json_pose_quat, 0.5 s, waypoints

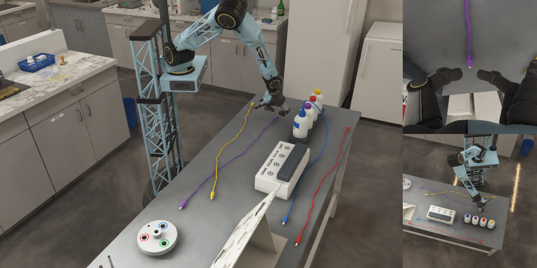R 604 8 46, 14 37 -92, -86 51 7, 29, tips 0 -27 158, 30 125 157, 0 25 161, -30 125 157. Base. Camera 534 -1726 1039, -18 82 -55, 98 18 -6
{"arm": {"position": [0.604, 0.008, 0.046], "rotation": [0.155, -0.476, 0.856, 0.130], "gripper": 0.029, "thumb": [0.000, -0.027, 0.158], "index": [0.030, 0.125, 0.157], "middle": [0.000, 0.025, 0.161], "ring": [-0.030, 0.125, 0.157]}, "base": [0.000, 0.000, 0.000]}

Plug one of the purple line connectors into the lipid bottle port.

{"arm": {"position": [0.605, 0.015, -0.003], "rotation": [0.150, -0.504, 0.840, 0.135], "thumb": [0.000, -0.028, 0.158], "index": [0.030, 0.124, 0.158]}}
